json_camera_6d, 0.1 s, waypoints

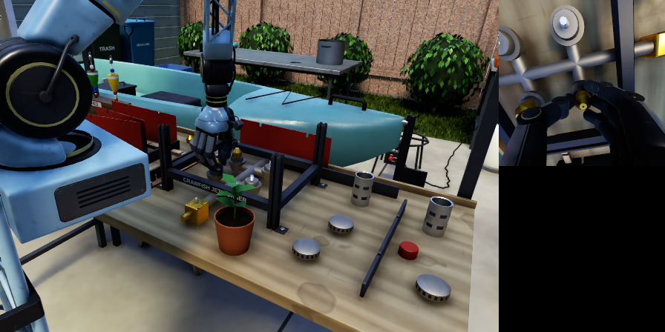R -99 -17 1087, -4 90 43, -73 27 -63, 24, tips 0 -22 176, 30 13 176, 0 25 178, -30 14 176. Base. Camera 544, 3 -91 -42
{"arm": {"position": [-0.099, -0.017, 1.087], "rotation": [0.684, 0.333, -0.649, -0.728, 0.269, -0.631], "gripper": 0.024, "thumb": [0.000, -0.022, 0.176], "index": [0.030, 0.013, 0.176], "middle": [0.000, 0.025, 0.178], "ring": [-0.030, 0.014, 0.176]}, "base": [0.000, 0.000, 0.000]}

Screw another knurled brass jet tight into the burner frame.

{"arm": {"position": [-0.098, -0.016, 1.087], "rotation": [0.288, 0.418, -0.862, -0.957, 0.094, -0.274], "gripper": 0.010, "thumb": [0.000, -0.013, 0.173], "index": [0.030, 0.012, 0.176], "middle": [0.000, 0.008, 0.173], "ring": [-0.030, 0.014, 0.176]}, "base": [0.000, 0.000, 0.000]}
